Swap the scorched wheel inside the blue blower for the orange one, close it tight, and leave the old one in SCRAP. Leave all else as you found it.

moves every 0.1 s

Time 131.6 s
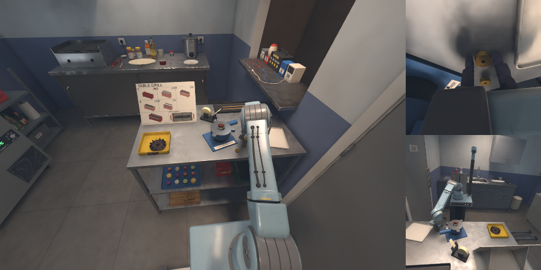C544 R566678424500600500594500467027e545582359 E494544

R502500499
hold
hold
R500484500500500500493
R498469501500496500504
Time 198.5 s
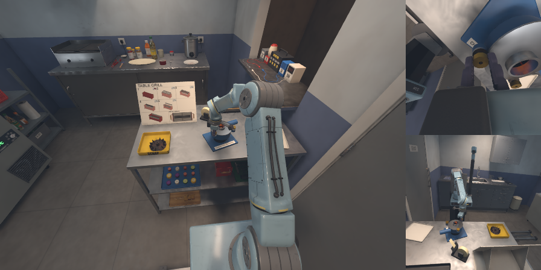C544 R512651406500600500531500595024e537553343 E494544

R496501503500556500500
R496501503500556500500
R497501504500556500500
R498501504500554501500
R500501505500555501500
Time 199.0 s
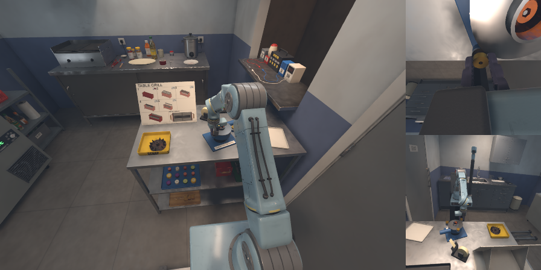C544 R510651408500600500598500521024e526553342 E494544

R501501505500556500500
R502501505500557500500
R503501504500556501500
R504501503500554501500
R505501503500556501500
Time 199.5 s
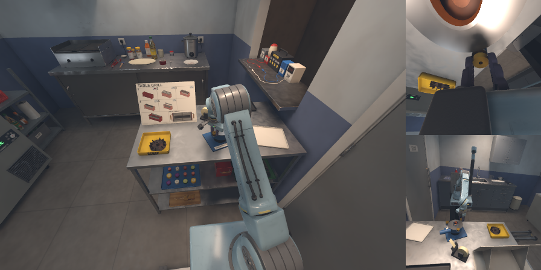C544 R511651411500600500566500425024e516556342 E494544

R505501502500556501500
R506501501500555501500
R506501500500555501500
R506501499500554501500
R506501498500556501500
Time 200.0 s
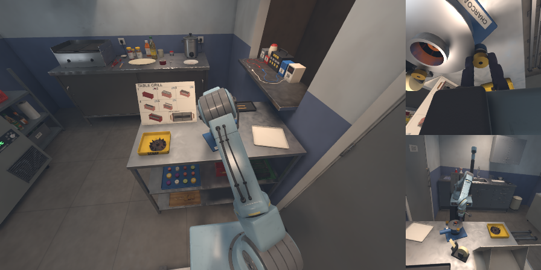C544 R514651411500600500467500405024e506559341 E494544

R505501497500556501500
R504501496500555500500
R504501495500555500500
R503501494500555500500
R502501494500555500500
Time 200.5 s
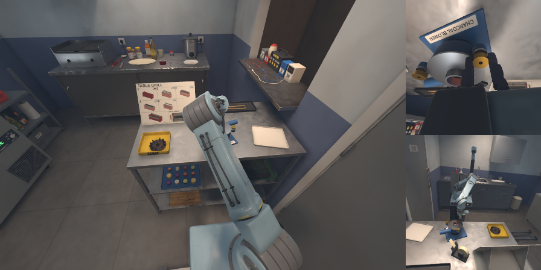C544 R516651409500600500402500482024e496564339 E494544

R500501494500555500500
R499501494500554500500
R499501495500548500500
R499501496500538500500e476523498
R500501498500523500500e480522499
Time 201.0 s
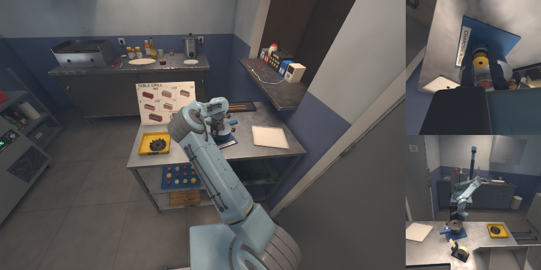C544 R516651407500600500422500562024e484573337 E494544

R500501499500508500500
hold
R501501500500500500500
hold
R501501500500500500510
hold
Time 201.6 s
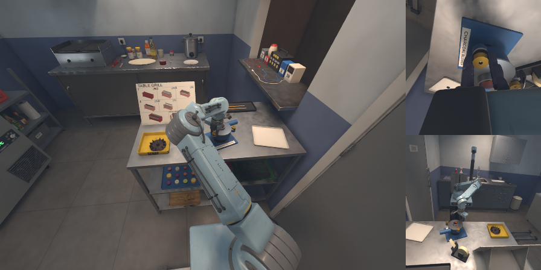C544 R516651407500600500424500565025e481575337 E494544

hold
hold
R500500500500499500500
R501500500500493500500
R503500500500485500500
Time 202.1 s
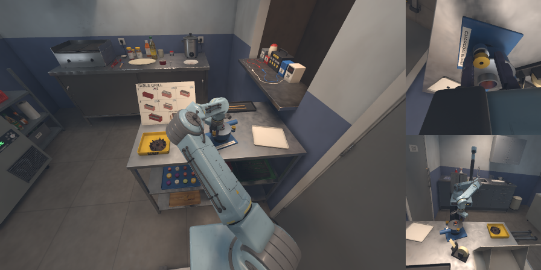C544 R516651407500600500421500562034e482575337 E494544

R504500502500473500500
R503500505500460500500
R501500506500452500500
R500500507500447500500
R499500507500446500500
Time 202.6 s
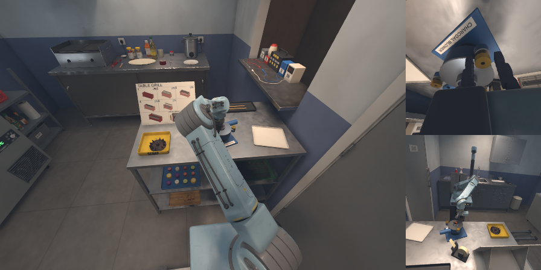C544 R517651409500600500400500490034e491568339 E494544

R498499507500445500500
R496499506500445500500
R495499506500446500500
R494500504500445499500
R493500503500445499500
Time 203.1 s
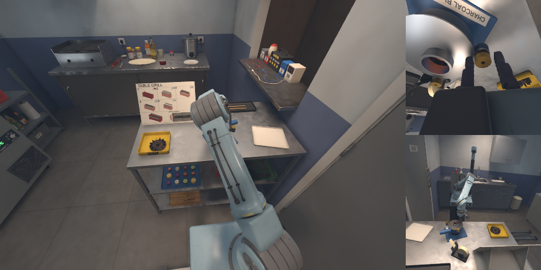C544 R515651412500600500460500409034e502562341 E494544

R493500501500446500500
R493500500500446500500
R493500498500445500500
R493500497500446500500
R495500495500445499500
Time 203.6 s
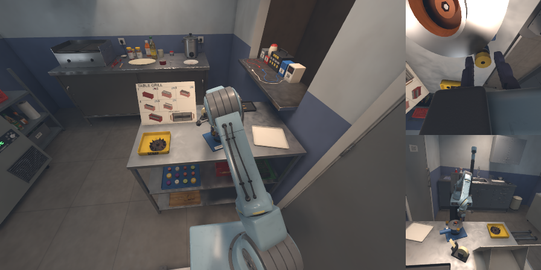C544 R511651412500600500558501419034e511558342 E494544

R495500494500445499500
R496500493500445500500
R498500493499446500500
R500500493500445499500
R501500493500445499500
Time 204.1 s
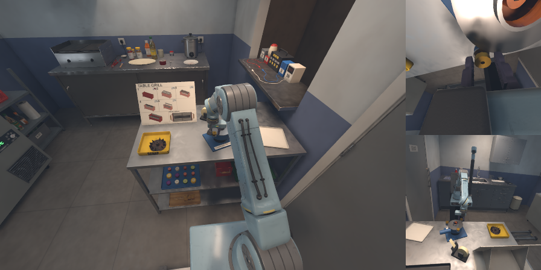C544 R509651408500600500600500510034e521554342 E494544

R502500492500445500500
R504500494500445500500
R505500495500445500500
R506500496500446500500
R507500497500445500500
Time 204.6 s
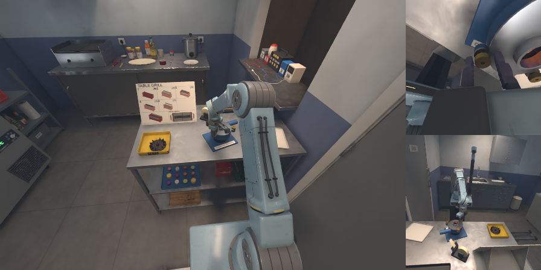C544 R512651405500600500541500591034e532552342 E494544

R508500498500445500500
R507500500500446499500
R507500502500446499500
R505500502500456500500
R504501502500468500485
